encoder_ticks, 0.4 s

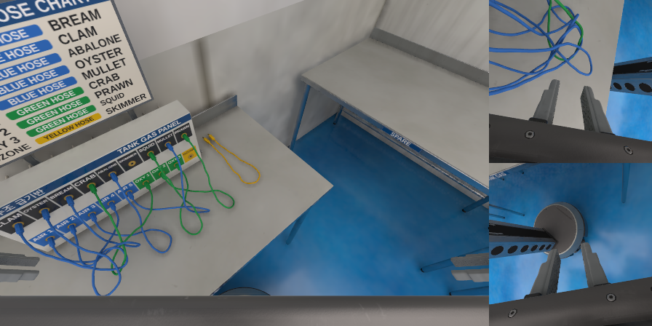R joints 39 107 -83 118 -34 24 55, 222 -491 236, 9 54 -84, 74 -60 -30, 30. L joints 40 106 -85 118 -34 24 54, 223 490 233, 10 -54 -84, -75 -59 29, 30. Torso joints 923. Base. Head 0 54. Camera 122 0 788, 58 0 -81, 0 -100 0
2487,3260,1103,3395,1660,2322,2672,30,2507,3256,1082,3392,1661,2317,2662,30,923,0,0,2048,2048,2667

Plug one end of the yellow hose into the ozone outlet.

2487,3260,1104,3396,1659,2321,2673,30,2507,3255,1083,3391,1659,2317,2664,30,923,0,0,2062,2046,2669
